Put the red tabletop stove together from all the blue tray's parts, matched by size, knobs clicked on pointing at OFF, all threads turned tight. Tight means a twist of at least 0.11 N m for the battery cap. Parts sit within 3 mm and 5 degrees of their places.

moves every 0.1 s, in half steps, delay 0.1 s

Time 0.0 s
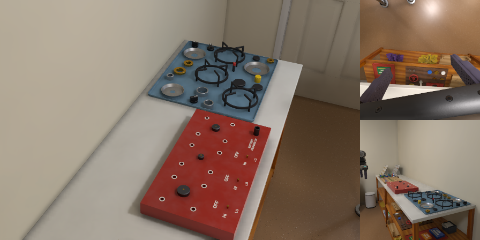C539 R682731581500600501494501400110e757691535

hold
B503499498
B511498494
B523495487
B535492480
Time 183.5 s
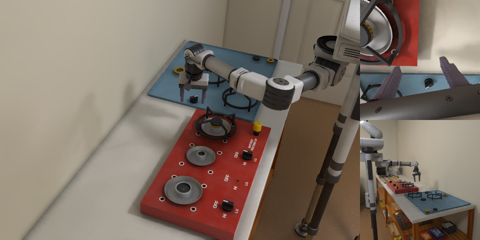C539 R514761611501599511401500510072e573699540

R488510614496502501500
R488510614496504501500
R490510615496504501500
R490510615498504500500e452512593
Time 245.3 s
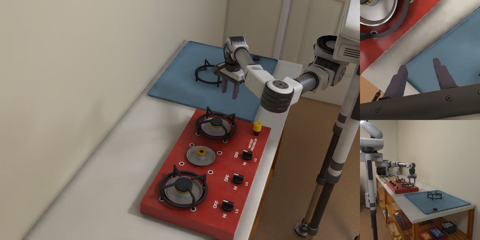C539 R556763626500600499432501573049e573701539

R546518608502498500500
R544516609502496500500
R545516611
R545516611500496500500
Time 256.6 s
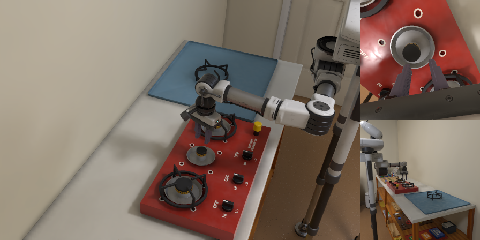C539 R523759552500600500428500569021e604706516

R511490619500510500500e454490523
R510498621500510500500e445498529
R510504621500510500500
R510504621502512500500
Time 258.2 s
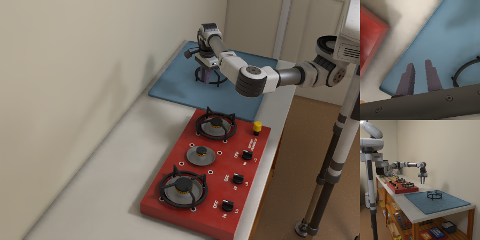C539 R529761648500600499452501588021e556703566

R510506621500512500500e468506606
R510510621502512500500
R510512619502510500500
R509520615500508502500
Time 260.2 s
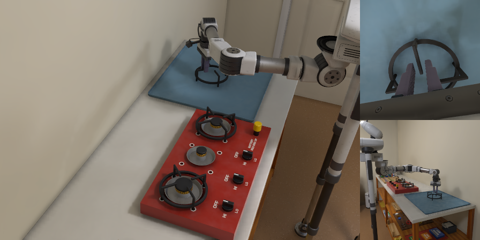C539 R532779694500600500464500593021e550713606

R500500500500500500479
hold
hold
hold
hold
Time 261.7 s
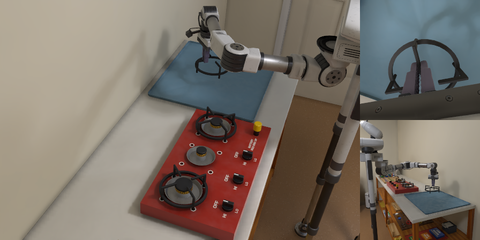C539 R531758680499600500464500593006e551702590

R485466384
R485474384
R485480382500498500500
R484484380
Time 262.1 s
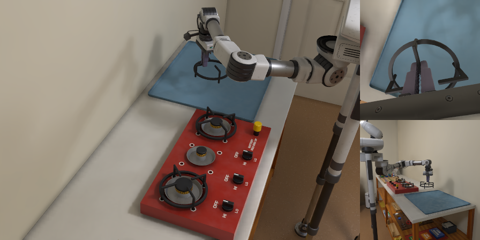C539 R528752657500600500464500593006e556699569

R485484382500498498500
R485484382e543506412
R485484384
R485484382
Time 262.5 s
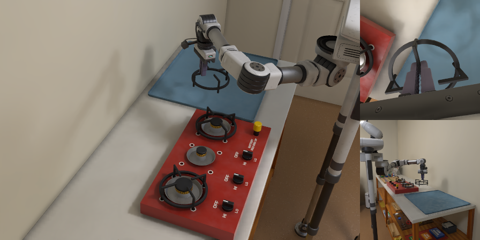C539 R525749633500600500463500593006e565700550

R485482382500498500500
R485484382
R485484384
R483484385500498498500
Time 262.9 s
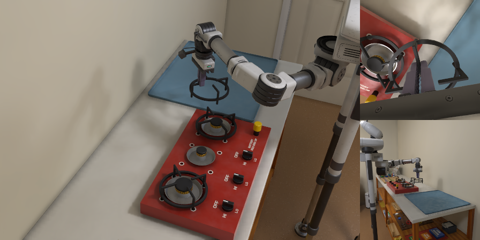C539 R522746610499600500462500593006e576699536

R483484383
R485484382
R485484382e556490458
R485484382e555478464
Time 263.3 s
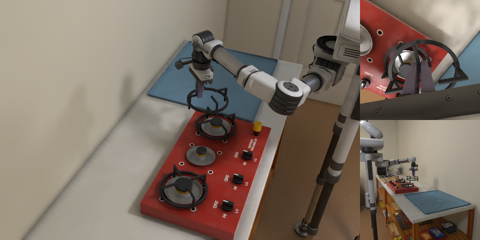C539 R519744586500600500462500592006e587699527

R485486382500498500500e550480470
R485492384
R485502384
R483514385
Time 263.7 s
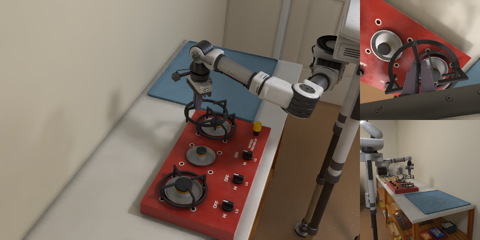C539 R516742563499600500461500592006e596697521

R485532393500498498500
R486548407
R492568430
R493576454
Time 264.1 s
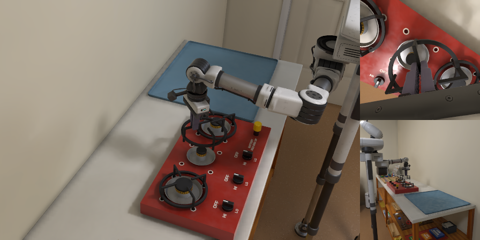C539 R514749542500600500460500592006e600702518

R497568478
R500548492
R502524500
hold
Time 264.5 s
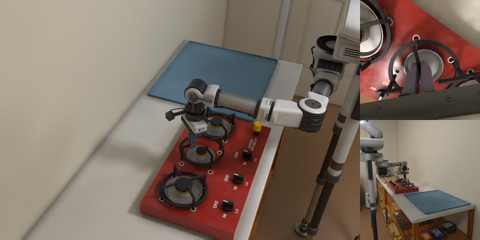C539 R513762537500600499460501592006e601708517

hold
hold
R500498500
R500502500502498500500
R498506500
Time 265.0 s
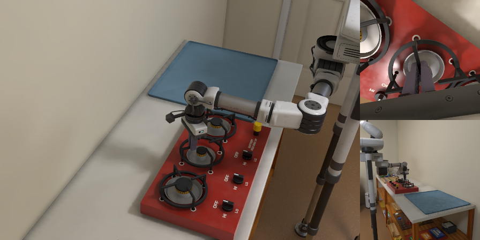C539 R513763537500600500460500592006e601708517

R500508500
R500508500
R500508500
R500506500
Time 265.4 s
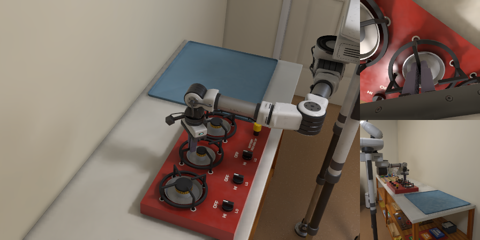C539 R513765537500600500460500591006e601709517

R500506500
R502508500
R502508500
R502506500
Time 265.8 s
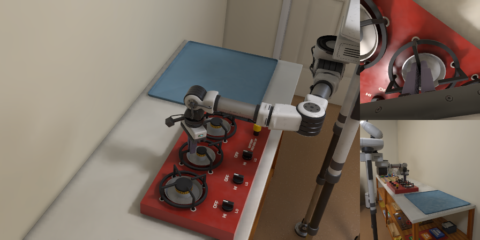C539 R513767537500600500460500591006e601710517

hold
hold
R500498500
hold
hold
hold
R500500500500500500510
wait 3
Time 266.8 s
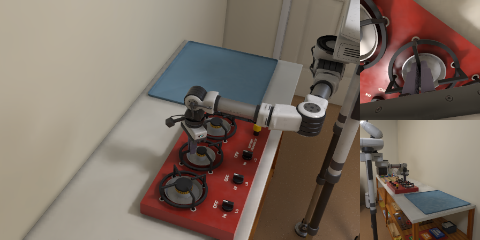C539 R513767537500600500460500591016e601710517

R500494500
R500480500
R505460503
R516440508
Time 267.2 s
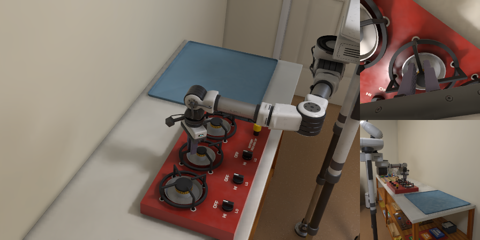C539 R513765537500600500460500591016e601708517

R530426515500500500540
R548420522500500500540
R560422527500500500540
R564428528500500498540
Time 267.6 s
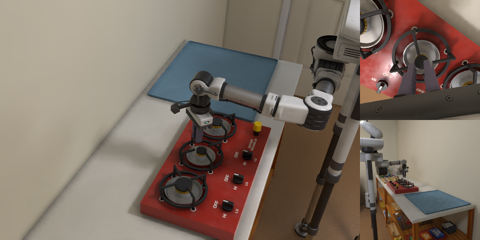C539 R520750541499600500460500591020e607700515

R555438526500500498540
R541454519500500498539
R526472512
R514488505
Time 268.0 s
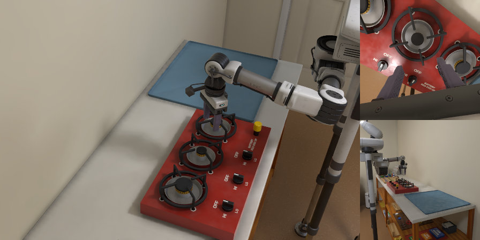C539 R530739545500600499460501591077e613695514

R505496503
hold
hold
hold
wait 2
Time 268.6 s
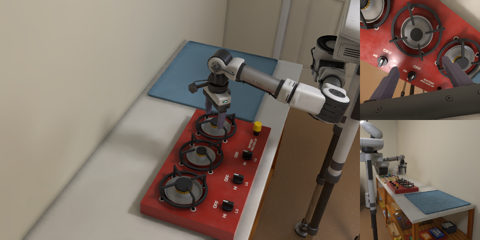C539 R531738546500600499460501591080e613694514

R500502498
hold
hold
hold
hold
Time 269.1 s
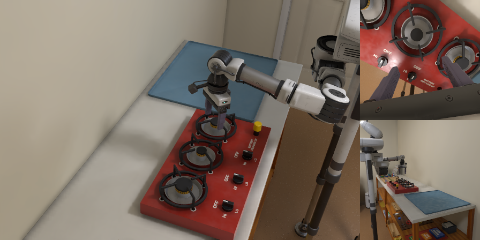C539 R531738546500600499460501591080e614695514

hold
hold
hold
hold
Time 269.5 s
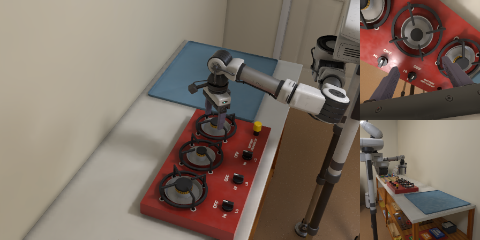C539 R531738546500600499460501591080e614695514

hold
hold
hold
hold
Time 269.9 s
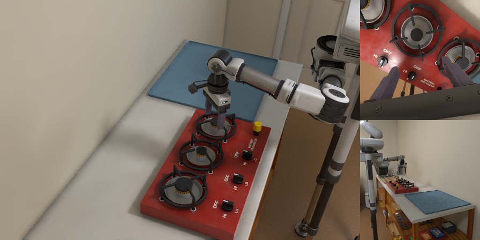C539 R531738546500600499460501591080e614695514

done
